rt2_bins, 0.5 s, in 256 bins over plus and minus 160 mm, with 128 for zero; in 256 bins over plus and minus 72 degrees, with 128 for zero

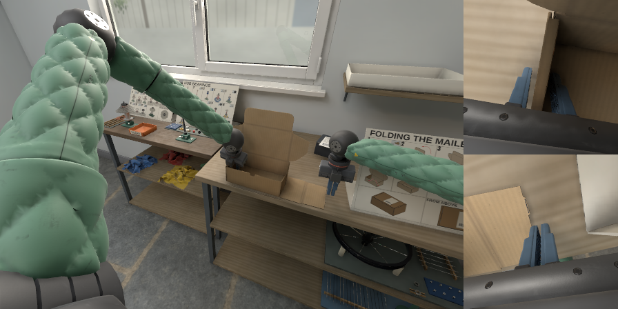R 836 93 796, 1 -5 -100, 19 -98 5, 4. L 773 501 782, 37 22 -90, 15 -97 -18, 27. Base. Camera 135 56 1327, 69 50 -52, 58 -81 0

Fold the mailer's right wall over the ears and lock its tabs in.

0 128 128 111 128 128 131 239 128 128 128 128 128 128 193 128 128 128
